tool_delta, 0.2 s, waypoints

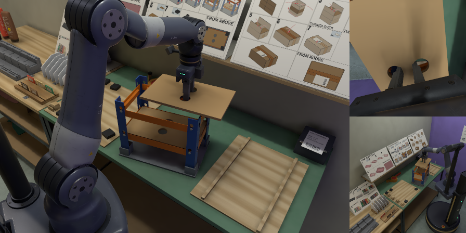R 55 526 795, 1 100 -1, 42 1 91, 24. Base. Camera 817, 1 62 79, 100 -2 0

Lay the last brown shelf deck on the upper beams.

R550497499500501495477 B500500500
